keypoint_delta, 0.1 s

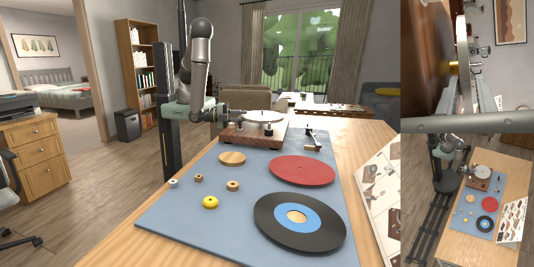R 188 257 943, 97 -1 -22, -1 -100 0, 22. Base. Camera 343, -1 33 94, 100 4 0

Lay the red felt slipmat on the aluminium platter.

R498502501500503499500493499
